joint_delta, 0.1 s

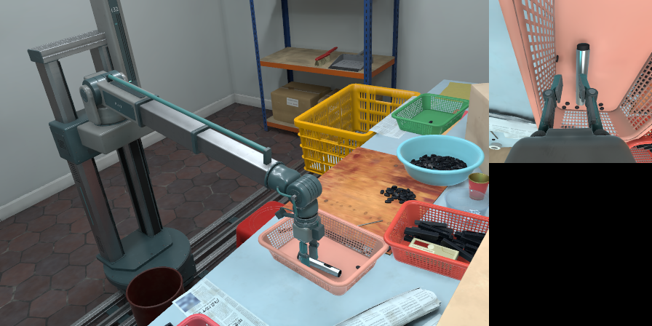R joints 4 83 282 282 0 -83 -5, 1065 -70 769, 0 0 -100, -2 100 0, 29. Torso joints 624. Base. Camera 1670 -860 1629, -63 61 -47, 74 66 -12

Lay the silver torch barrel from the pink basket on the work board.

R497500500500500500502500
